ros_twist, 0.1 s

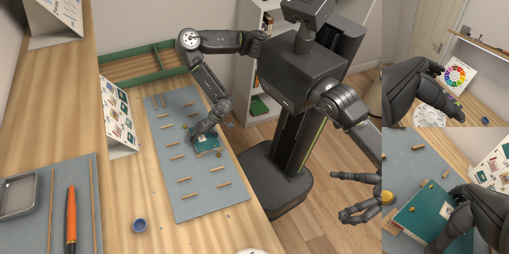R 426 -82 28, 3 0 -100, 98 -20 3, 81, tips 13 -19 99, 18 97 100, 3 96 102, -10 95 99, -23 87 86. L 397 455 410, 72 -56 -41, -64 -76 -8, 81, tips 13 10 103, 18 -89 104, 3 -90 105, -11 -90 102, -24 -88 86. Base. Camera 762 528 946, -27 -59 -76, -87 49 -7

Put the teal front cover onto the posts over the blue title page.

right_twist: {linear: {x: 0.000, y: 0.000, z: 0.000}, angular: {x: 0.00, y: 0.00, z: 0.00}}
right_gripper: {position: 0.081}
right_thumb: {thumb_x: 0.000, thumb_y: 0.000, thumb_z: 0.000}
right_index: {index_x: 0.000, index_y: 0.000, index_z: 0.000}
right_middle: {middle_x: 0.000, middle_y: 0.000, middle_z: 0.000}
right_ring: {ring_x: 0.000, ring_y: 0.000, ring_z: 0.000}
right_little: {little_x: 0.000, little_y: 0.000, little_z: 0.000}
left_twist: {linear: {x: 0.000, y: 0.000, z: 0.000}, angular: {x: 0.00, y: 0.00, z: 0.00}}
left_gripper: {position: 0.081}
left_thumb: {thumb_x: 0.000, thumb_y: 0.000, thumb_z: 0.000}
left_index: {index_x: 0.000, index_y: 0.000, index_z: 0.000}
left_middle: {middle_x: 0.000, middle_y: 0.000, middle_z: 0.000}
left_ring: {ring_x: 0.000, ring_y: 0.000, ring_z: 0.000}
left_little: {little_x: 0.000, little_y: 0.000, little_z: 0.000}
cmd_vel: {linear: {x: 0.000, y: 0.000}, angular: {z: 0.00}}
